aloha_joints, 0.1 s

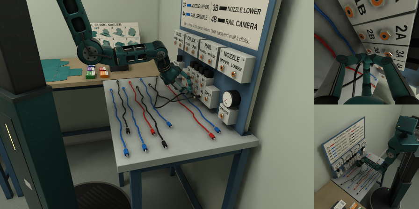R joints 38 7 88 19 -70 46, 463 -309 63, 42 -66 -63, -30 -75 59, 0, tips 0 -11 150, 0 0 145, -10 6 151. Torso joints 812. Base. Camera -360 -697 444, 73 50 -46, 57 -82 2
[0.668, 0.121, 1.536, 0.324, -1.228, 0.809, 0.00, 0.000, -0.011, 0.150, 0.000, 0.000, 0.145, -0.010, 0.006, 0.151, 0.812, 0.000, 0.000, 0.000]

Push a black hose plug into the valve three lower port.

[0.656, 0.147, 1.507, 0.309, -1.218, 0.847, 0.08, 0.000, 0.007, 0.139, -0.015, -0.009, 0.132, 0.015, -0.009, 0.130, 0.812, 0.000, 0.000, 0.000]
